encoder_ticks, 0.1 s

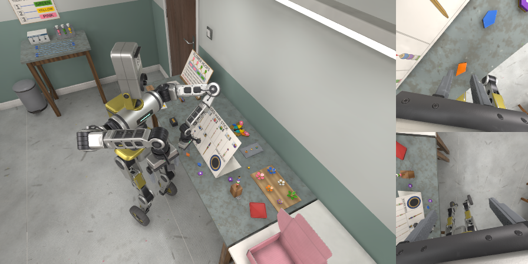R joints 143 29 -127 71 -46 100 -140, 470 -222 466, 0 0 -100, -17 -99 0, 110. L joints 103 35 -145 136 -121 51 112, 250 170 44, 0 0 -100, 9 -100 0, 36. Torso joints 469. Base. Camera 913 -583 1296, -41 55 -73, 80 60 0
3678,2379,601,2856,1522,3186,460,110,3215,2446,402,3598,671,2626,3328,36,469,0,0,2048

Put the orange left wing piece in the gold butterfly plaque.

3678,2379,601,2857,1522,3186,460,110,3159,2469,427,3582,640,2653,3317,29,470,0,0,2048
